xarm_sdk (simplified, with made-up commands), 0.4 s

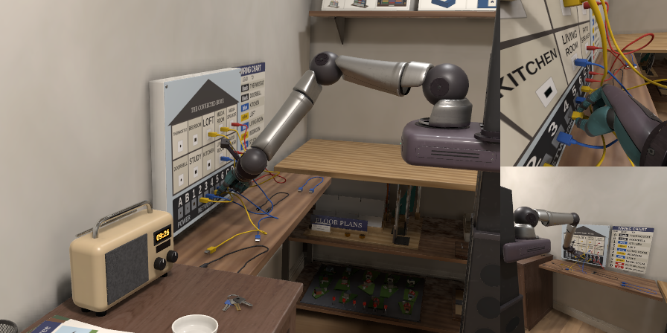R 713 -46 113, 67 -5 -74, -1 -100 6, 2, tips 16 35 125, 22 59 127, 6 45 63, -11 43 55, -22 42 51. Base. Camera 57 1600 624, 31 -92 -24, -95 -32 1
arm.set_servo_cartesian([713.0, -46.3, 112.6, 175.7, -42.2, 2.4])
arm.set_gripper_position(16)
arm.move_thumb(16.0, 35.1, 124.5)
arm.move_index(21.5, 58.7, 126.8)
arm.move_middle(6.2, 45.2, 62.9)
arm.move_ring(-10.6, 43.0, 55.4)
arm.move_little(-22.0, 42.2, 50.5)
base.move(0.0, 0.0, 0.0)

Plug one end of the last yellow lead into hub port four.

arm.set_servo_cartesian([715.6, -45.4, 113.4, 175.5, -42.4, 2.8])
arm.set_gripper_position(1)
arm.move_thumb(16.9, 54.5, 117.3)
arm.move_index(19.5, 36.8, 117.7)
arm.move_middle(6.1, 45.2, 62.5)
arm.move_ring(-10.8, 43.2, 55.0)
arm.move_little(-21.3, 41.9, 50.8)
base.move(0.2, -0.1, 0.0)
